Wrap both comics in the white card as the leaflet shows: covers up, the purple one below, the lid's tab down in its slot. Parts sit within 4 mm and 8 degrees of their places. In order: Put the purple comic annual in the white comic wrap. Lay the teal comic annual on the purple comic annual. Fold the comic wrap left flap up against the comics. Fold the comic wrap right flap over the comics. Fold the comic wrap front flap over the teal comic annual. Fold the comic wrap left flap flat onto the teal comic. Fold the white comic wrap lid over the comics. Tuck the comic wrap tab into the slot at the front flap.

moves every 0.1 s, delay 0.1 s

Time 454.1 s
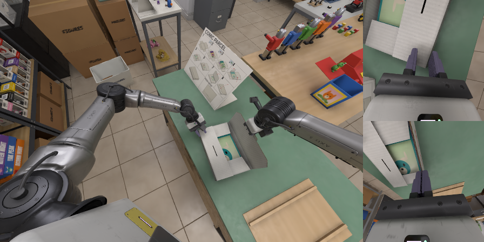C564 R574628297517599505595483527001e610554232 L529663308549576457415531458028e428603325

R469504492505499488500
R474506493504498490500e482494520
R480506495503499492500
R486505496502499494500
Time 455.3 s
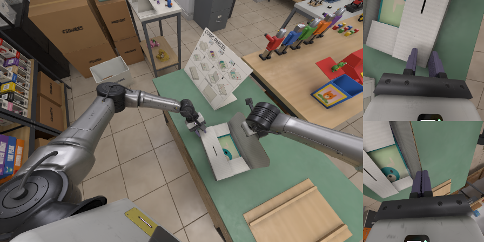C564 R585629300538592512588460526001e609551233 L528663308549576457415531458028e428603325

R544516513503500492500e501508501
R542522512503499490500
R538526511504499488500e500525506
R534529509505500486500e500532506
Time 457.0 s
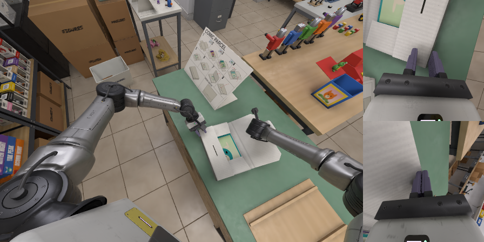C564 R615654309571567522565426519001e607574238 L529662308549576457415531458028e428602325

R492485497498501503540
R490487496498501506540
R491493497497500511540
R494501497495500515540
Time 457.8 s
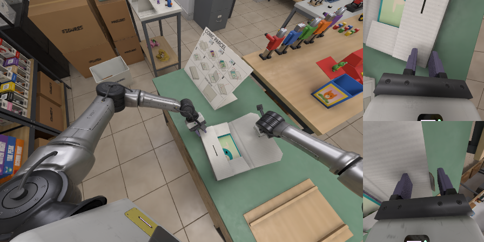C564 R609650306542590513586456525067e612571231 L529662308549576457415531458028e428602325

R493505494494500518500
R493506494495500518518
R494509493495500518500
R493512492495500518500
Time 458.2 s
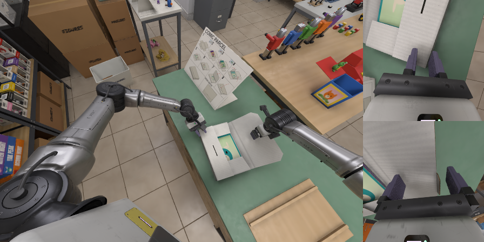C564 R607653303517598505594482528094e614574228 L529662308549576457415531458028e428602325

R488510491496500515500
R483505490497500511500
R480490491498500506500
R478476493e503483498
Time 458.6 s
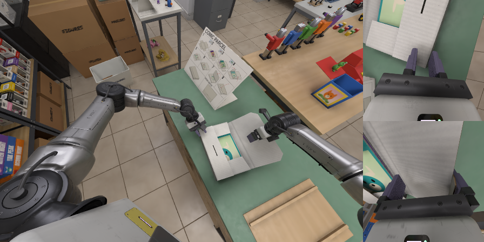C564 R601654300500600501596500528094e615577225 L528662308549576457415531458028e428602325

R471472492
R467473490
R462476488
R457478487
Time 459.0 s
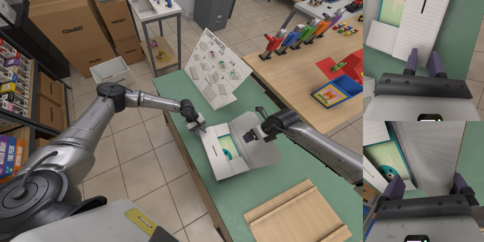C564 R587643296500600500596500528094e616569224 L528663308549576457415531458028e428603325

R453484486500500499500
R452489486500500497500
R452497486500500497500
R454506487501500497500e486498521
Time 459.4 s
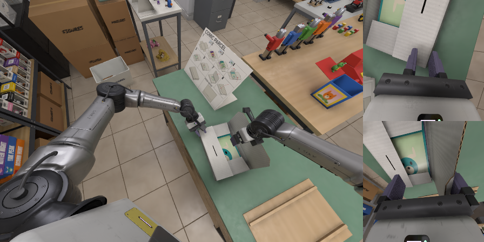C564 R567638290504600501596496528094e613566229 L528663308549576457415531458028e428603325

R464516489501500496500
R475522492501499496500
R486522495501499497500
R493519497
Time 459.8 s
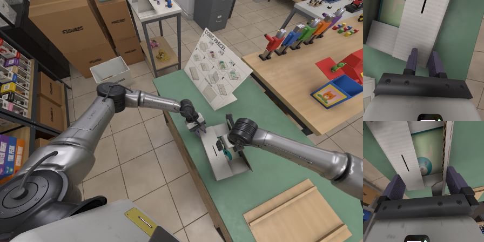C564 R555646286510599503595490528094e608569236 L528663308549576457415531458028e428603325

R497511499500500500500
hold
hold
hold
R496508498500500500494
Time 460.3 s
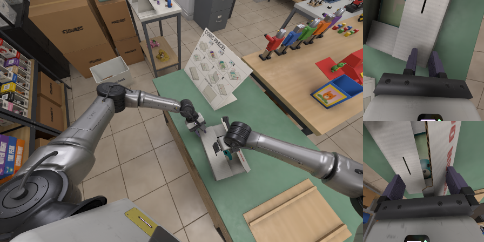C564 R554649286510599503595489528094e608571237 L528663308549576457415531458028e428603325

R491515496500501500500
R488522495
R490525496
R493525497499500501500
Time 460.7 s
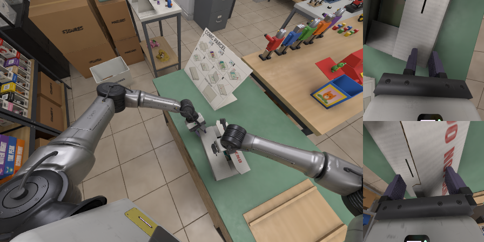C564 R551655285510599503595489528088e605577239 L528663308549576457415531458028e428603325

R497522498499500502493
R500516499
R502510500500500501488
R504505501
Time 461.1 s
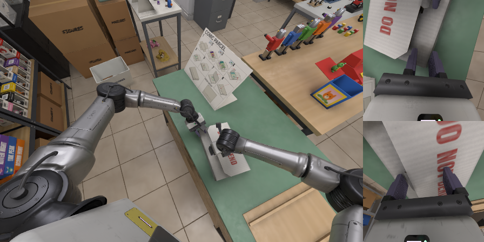C564 R550663285509600503596491528077e604581239 L528663308549576457415531458028e428603325

R504503501500501500494
R503503500
R504503501
R505503501500500501500
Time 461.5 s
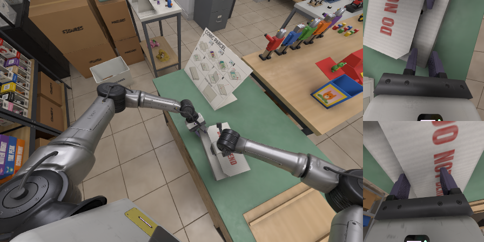C564 R551664285509600503596490527069e605581239 L528663308549576457415531458028e428603325

R505503501
R505503501499500501500
R504503501499500501496
R502503500500500501500
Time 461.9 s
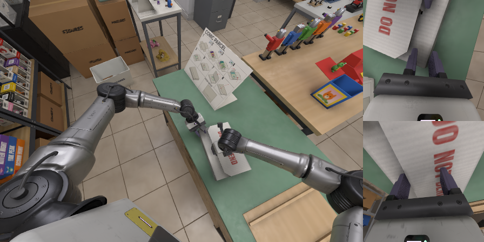C564 R552664285508600502596492527070e605581238 L528663308549576457415531458028e428603325

R500503499500500501493
R499504499
R497504498499500501496
R496502498499500502500e499499502
